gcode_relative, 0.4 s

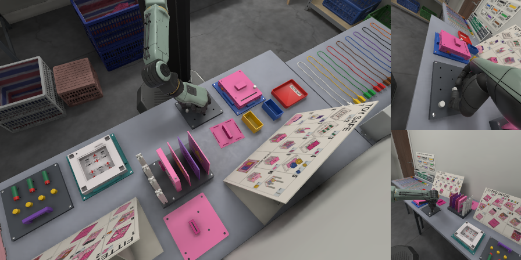R 511 103 16, 0 0 -100, 4 100 0, 6, tips 22 38 128, 24 74 131, 8 52 89, -13 48 80. Base. Camera 988 53 770, -45 5 -89, 9 100 1

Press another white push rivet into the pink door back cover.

G91 G1 X0.0 Y0.0 Z0.0 A0.0 B0.0 C0.0 S0.0
M100 (thumb) 0.0 5.7 0.0
M100 (index) 0.8 -7.0 0.1
